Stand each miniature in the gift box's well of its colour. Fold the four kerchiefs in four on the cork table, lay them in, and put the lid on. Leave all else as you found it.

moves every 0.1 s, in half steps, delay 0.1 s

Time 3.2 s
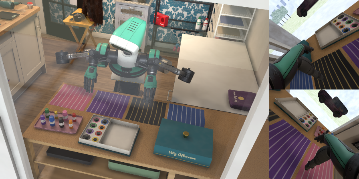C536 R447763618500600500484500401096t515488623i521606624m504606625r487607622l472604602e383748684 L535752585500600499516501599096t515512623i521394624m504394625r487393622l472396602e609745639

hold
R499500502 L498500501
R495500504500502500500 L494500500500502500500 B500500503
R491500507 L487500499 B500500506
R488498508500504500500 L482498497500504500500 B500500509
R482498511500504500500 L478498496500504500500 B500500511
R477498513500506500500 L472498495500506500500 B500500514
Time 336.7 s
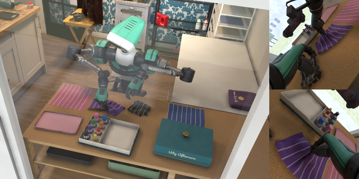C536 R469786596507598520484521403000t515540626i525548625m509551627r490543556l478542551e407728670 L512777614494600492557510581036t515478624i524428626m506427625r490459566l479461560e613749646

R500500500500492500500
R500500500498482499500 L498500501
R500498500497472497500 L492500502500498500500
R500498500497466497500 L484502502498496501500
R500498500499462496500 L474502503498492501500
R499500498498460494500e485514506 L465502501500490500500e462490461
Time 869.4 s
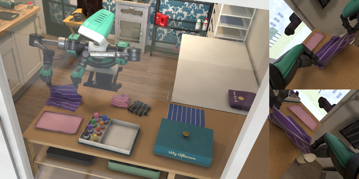C536 R367774633498600493497493400000t517543625i525549625m508551626r490543556l478542551e321739732 L416764622498600493546507588000t513455625i525452625m504451626r490457556l478458551e515720657

R489504499504500499500 L487504499504500499500
R489504499504500499500 L489502499504500499500
R493502498504500499500 L491502496
R495502497 L493502498502500499500
L498502499
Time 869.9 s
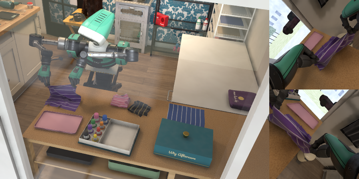C536 R365775633499600496497496400000t517543625i525549625m508551626r490543556l478542551e321740732 L413765621499600496546504589000t513455625i525452625m504451626r490457556l478458551e511720656

hold
R500498500
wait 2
R499490490 L499488490
R500478479 L500478479
R499466467e511476472 L501464466
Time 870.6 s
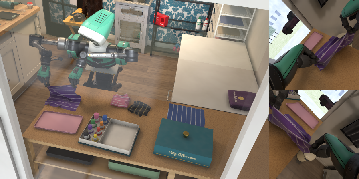C536 R364774632499600496497496400000t517543625i525549625m508551626r490543556l478542551e321739732 L413765621499600496546504589000t513455625i525452625m504451626r490457556l478458551e510720656

R499458459e514472467 L501460458498500501500
R498454455498500501500e516470467 L498454455
R496456457 L496458455
R494456456 L495454458
R494458456 L495456458
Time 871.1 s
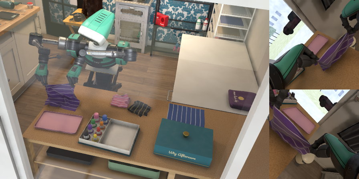C536 R364764623499600496497496400000t517543625i525549625m508551626r490543556l478542551e325733724 L412755611499600496546504589000t513455625i525452625m504451626r490457556l478458551e507719656

R493456454 L493454454
R491454453500500500500 L492454450
R490454451502500499500 L490454451502500499500e456492506
R492456455 L492458455
R492464463502500501500 L492464465502500499500
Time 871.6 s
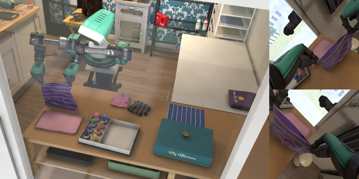C536 R362754611500600497497497400000t517543625i525549625m508551626r490543556l478542551e330728713 L410744599500600497546503589000t513455625i525452625m504451626r490457556l478458551e498718656

R493472473 L494472472
R493482483 L493482483
R493488490 L493488490
R492492494 L492492494
R491494496 L492494494
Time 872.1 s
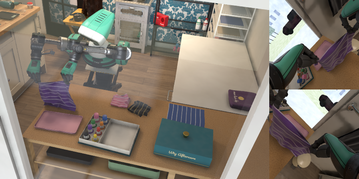C536 R360747604499600498498498400000t517543625i525549625m508551626r490543556l478542551e335725707 L408738593500600498547502589000t513455625i525452625m504451626r490457556l478458551e489717657

R491496496 L491496496
R491498498 L491498498
R494498500 L494498500
R494498502 L496498501
hold
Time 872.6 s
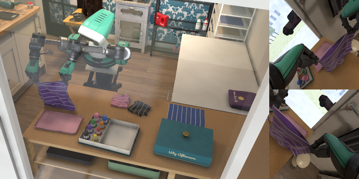C536 R358747603499600498498498400000t517543625i525549625m508551626r490543556l478542551e335725707 L406737592500600498546502589000t513455625i525452625m504451626r490457556l478458551e486718658

hold
hold
hold
hold
hold
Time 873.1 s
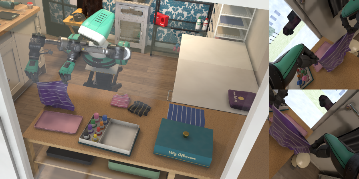C536 R358747604499600498498498400000t517543625i525549625m508551626r490543556l478542551e335725707 L406737592500600498546502589000t513455625i525452625m504451626r490457556l478458551e486718658

hold
hold
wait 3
R501490498502500499500 L501490498
R503482495e512486492 L503482495502500499500
R504476491502500499500 L504476491
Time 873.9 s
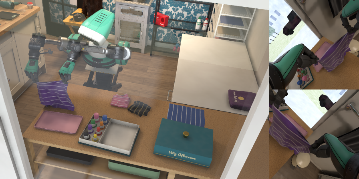C536 R358746603500600499497499400000t517543625i525549625m508551626r490543556l478542551e336725706 L406736592500600498546502589000t513455625i525452625m504451626r490457556l478458551e485718658

R503476489 L503476489
R503480487 L503478487
R501484487502500499500 L501484487502500499500
R499488488 L503488487
R500490485 L500490485
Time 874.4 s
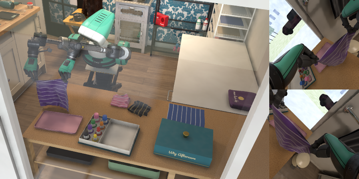C536 R359741600500600500498500400000t517543625i525549625m508551626r490543556l478542551e340722703 L407731589500600500547500588000t513455625i525452625m504451626r490457556l478458551e478717661

R500494484 L500492484
R500494484 L498494484
R496496487 L499498488498498501500
R497498490 L500498494
hold
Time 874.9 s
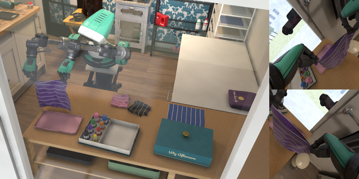C536 R358740597500600500498500400000t517543625i525549625m508551626r490543556l478542551e344722699 L406730585500600500546500589000t513455625i525452625m504451626r490457556l478458551e466719666

R501498498
hold
hold
hold
hold
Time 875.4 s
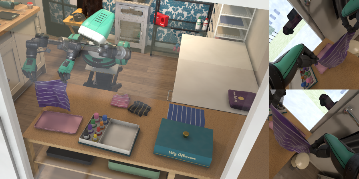C536 R358740596500600500498500400000t517543625i525549625m508551626r490543556l478542551e344722698 L407730585500600499546500589000t513455625i525452625m504451626r490457556l478458551e465719666

hold
hold
hold
hold
hold
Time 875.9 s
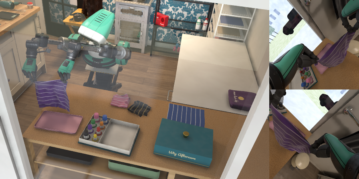C536 R358740596500600500498500400000t517543625i525549625m508551626r490543556l478542551e344722698 L407730585500600499546500589000t513455625i525452625m504451626r490457556l478458551e465719666

hold
hold
hold
hold
hold
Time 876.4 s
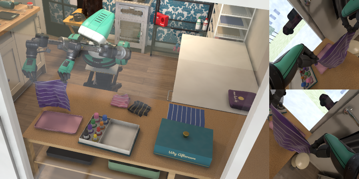C536 R358740596500600500498500400000t517543625i525549625m508551626r490543556l478542551e344722698 L407730585500600499546500589000t513455625i525452625m504451626r490457556l478458551e465719666

hold
hold
hold
hold
R501502502 L500502500e519500493
R501504504 L501506502e537498484
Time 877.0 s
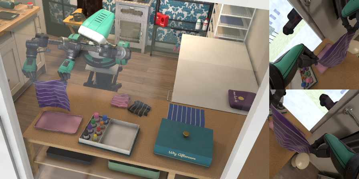C536 R358740596500600500498500400000t517543625i525549625m508551626r490543556l478542551e344722698 L407730585500600499546500589000t513455625i525452625m504451626r490457556l478458551e465719666

R502508506498500501500 L503508503
R504512507 L504514507498500501500
R503514510498500501500 L503514512
R504518513 L504518513
R502520516498500501500 L504518515
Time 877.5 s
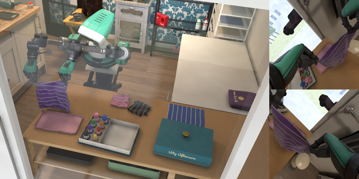C536 R359742597500600499498499400000t517543625i525549625m508551626r490543556l478542551e342723700 L407733586500600498546502589000t513455625i525452625m504451626r490457556l478458551e477718661

R503520518 L505520517498500501500
R504522524496500501500 L506522523496500501500
R508524529e474504534 L506524529
R509524533496500501500 L507526533498500501500
R509524533 L508526535498500501500
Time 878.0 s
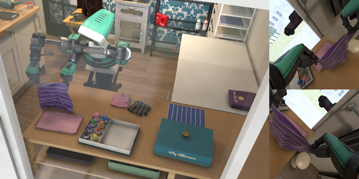C536 R360748603499600496497496400000t517543625i525549625m508551626r490543556l478542551e336725706 L408739591499600496546504589000t513455625i525452625m504451626r490457556l478458551e489718657

R509528533498500499500 L509528533e545500498
R509528531498500499500 L509528531498500501500e539498499
R507528533 L507528533e535500501
R508528535498500501500 L508528535e534500501
R508530535 L509528533498500501500
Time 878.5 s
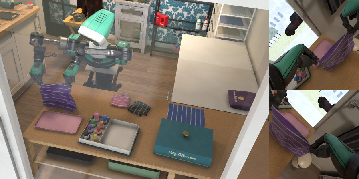C536 R362755611499600494497494400000t517543625i525549625m508551626r490543556l478542551e330728714 L410746600499600494546506589000t513455625i525452625m504451626r490457556l478458551e500718656

R509528533 L509528533
R509528533500500500500 L507528533
R509528531 L507528531
R507528531498500501500 L507526531500500500500
R509526531 L507526531498500501500
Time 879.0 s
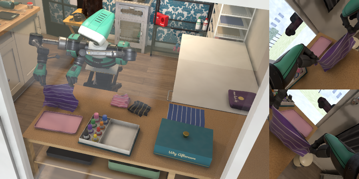C536 R364763619498600493497493400000t517543625i525549625m508551626r490543556l478542551e326732721 L412754607498600492546507589000t513455625i525452625m504451626r490457556l478458551e506719656

R507520525 L507520525
R505514519 L505516519
R504512513 L504512513
R504510513 L503512512
R502506508 L503506510e505496503
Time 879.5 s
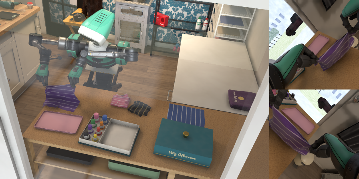C536 R365768624498600492497492400000t517543625i525549625m508551626r490543556l478542551e324735725 L414758612498600491546509588000t513455625i525452625m504451626r490457556l478458551e510719656

R501502504498500501500 Le503494503
hold
hold
hold
hold
hold
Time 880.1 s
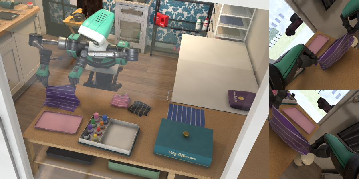C536 R365768624498600491497491400000t517543625i525549625m508551626r490543556l478542551e323735726 L414759613498600492546508588000t513455625i525452625m504451626r490457556l478458551e511719657

hold
R502502506 L502502506
R503506512 L501506512
R503510518502500499500 L505510517
R505512519 L505512517
R504514515 L504514515502500499500
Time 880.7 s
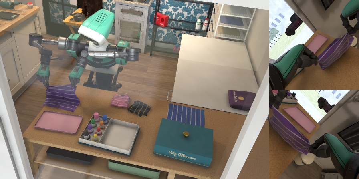C536 R365770627498600492497492400000t517543625i525549625m508551626r490543556l478542551e323736727 L414760616498600491546508588000t513455625i525452625m504451626r490457556l478458551e512719657

R503514512502500499500 L503514512
R502514508 L502514508
R502512506502500499500 L501514504502500499500
R500512500504500499500 L499514496506500498500
R498510494506500498500 L499514490510500497500
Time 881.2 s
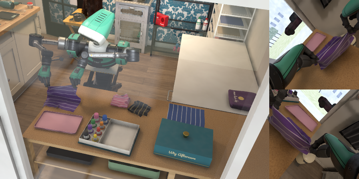C536 R366773629498600493497493400000t517543625i525549625m508551626r490543556l478542551e322738729 L415764618498600493546507589000t513455625i525452625m504451626r490457556l478458551e513720656

R499510488508500498500 L497514480510500497500
R499510482510500497500e509486479 L497514474512500499500
R499510480510500497500 L496512470510500499500
R496508478508500500500 L495514468510500497500e481512493
R496510478506500500500 L495516466510500497500e476506494
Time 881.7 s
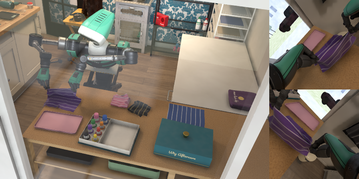C536 R366776625500600501497501400000t517543625i525549625m508551626r490543556l478542551e323736725 L414768612500600502546498589000t513455625i525452625m504451626r490457556l478458551e510723654

R496510478506500498500 L493520467512500497500e475514492
R496512478 L495522468512500497500e475518490
R496514476504500499500 L495526468510500497500e475522490
R497514476504500499500 L497526466510500499500e475522490
R497516476504500499500 L495530466510500499500e468522490
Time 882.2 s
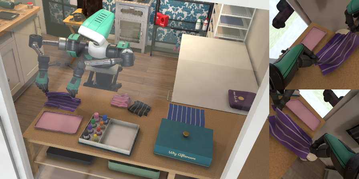C536 R365779620501600505497505400000t517543625i525549625m508551626r490543556l478542551e326735719 L413773604503599512546488588000t513455625i525452625m504451627r490457556l478458551e503727652

R498514478502500499500 L496524470508500498500
R497512482502500499500 L496522476506500498500
R498508484502500499500 L497518480506500498500
R499506488 L497514482
R498504492 L499508490
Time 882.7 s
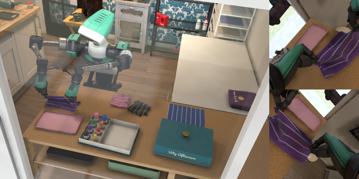C536 R364782615502600508497508400000t517543625i525549625m508551626r490543556l478542551e328735714 L412779598505598519546481587000t513455625i525452625m504451627r490457556l478458551e497732651

hold
hold
hold
L500500500
R500500500 L499500498502500499500
R500502494 L500506494504500499500
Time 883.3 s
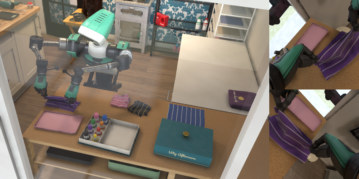C536 R364783614502600508497508400000t517543625i525549625m508551626r490543556l478542551e328735713 L412780597505598519546481587000t513455625i525452625m504451627r490457556l478458551e496733651

R499506490502500499500 L499510490506500498500
R498508486 L498516484510500497500
R498510484502500499500 L497518482512500499500
R498510486 L499518482512500499500
R499510490502500499500 L500516484510500497500
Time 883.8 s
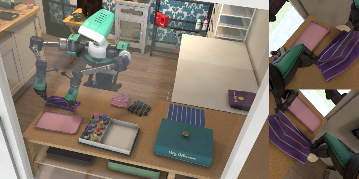C536 R364784612502600509497509400000t517543625i525549625m508551626r490543556l478542551e329736711 L411783594506596526545474585000t513455625i525452625m504451627r490457556l478458551e490736650

R498510494 L500516485510500497500
R499510498 L499516488510500497500
R500510500 L499516488508500498500
R500508500 L499512490508500498500
R501508502 L500512492508498498500
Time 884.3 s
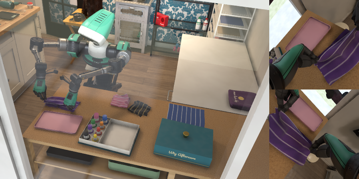C536 R363787610503599510498510401000t517543625i525549625m508551626r490543556l478542551e330737709 L411787591508594534545466583000t513455625i525452625m504451627r490457556l478458551e481740651

R502508501 L500512492510498497500
R502506501 L498510494508500498500
R500504500 L499506498
R500502500 L500502500
hold
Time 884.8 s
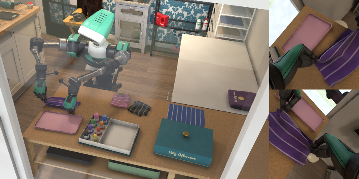C536 R364789610503599510498510401000t517543625i525549625m508551626r490543556l478542551e330737709 L411790589510591540544460580000t513455625i525452625m504451627r490457556l478458551e470744655

hold
hold
R499500498t500521491m497489494 L499500496494500502500t504478491
R501500496t500511495i498498499m498497496r500499502l500499501 L499500496488500503500t503486495i497504498m502506495r500501502l500501501
R502500493498500501500t499492499i500511501m499511499r500499504l501497503 L499500498485500504500t502502499i499494501m502496498r500503506l501501503
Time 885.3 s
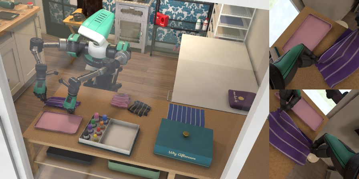C536 R363790610503599510497510401000t517543625i525549625m508551626r490543556l478542551e330737709 L411790589509592538544462581000t513455625i525452625m504451627r490457556l478458551e472744654

R502500493t499481500i500520501m499520500r500497507l501497508 L500500500485500504500t502511500i499488501m501489499r500502509l501503506
R498502494t499477500i500520500m499520500r500498508 L498500501485500504500t501514499i499487500m500488499r500501507l501502507
R498502494498500501500t499482500i499515499m499513500r500499505l500500505 L498498501482500503500t500514499i499486499m500489499r500500504e542484493
R498502492t499492500 L500498500482500503500t500506500i500494499m500496500r500500502
R500500494m500501500r500500501 L501498502485500504500i500499500l500500501
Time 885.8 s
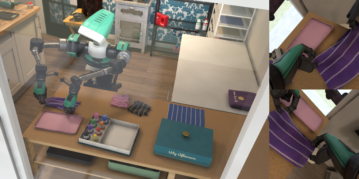C536 R364790608502600508498509400036t515521624i524572625m506573625r490540565l479539559e330738708 L410790588507597524546476586016t515469624i524436625m506439624r490459565l479461559e484741650

R500502494 L501500504489500505500m501498501
R500502494498500501500 L501500504492500502500t500499500
R500502494 L501500502496500501500m500500501
R500500494498500501500e503494497 Lm500501500
R500500492498500501500 L501500502
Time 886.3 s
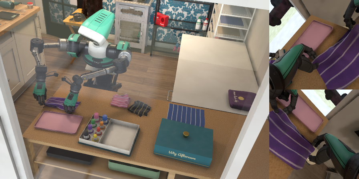C536 R363791606502600508497508400039t515520624i524574625m506574625r490540566l478539559e331738706 L410790588504599517546483587017t515469624i524437625m506437626r490459566l479461559e491739650

R500500492
hold
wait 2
L500498500
R498498501 L499498498
R496498501 L499496496
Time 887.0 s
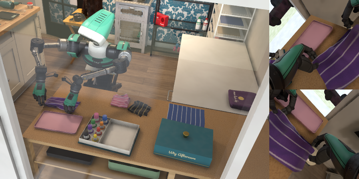C536 R363791605502600507497507400038t515520624i524574625m506574625r490540566l478539559e332737706 L410791588504599517546483587016t515469624i524437625m507438625r490459566l479461559e491739650

R492496502 L500492494
R492494502 L500490492
R492494502 L500488494
R494496502
hold
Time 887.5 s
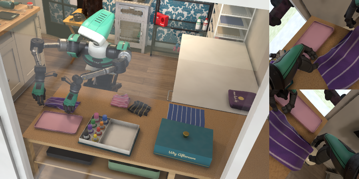C536 R362790605502600507497507400038t515520624i524574625m506574625r490540566l478539559e331737706 L410789587504598517546483587016t515469624i524437625m507438625r490459566l479461559e489739650

hold
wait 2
R495494504502508499500t500494500i500505500m500506500 L502488499498502499500
R489488505504516501500t500489500i500511500m500511500 L504476501496504499500
R482482509506524500500t500486500i500514500m500514500 L509460502495506497500
R478478512506528500500m500509500 L513454503495508497500e512474505
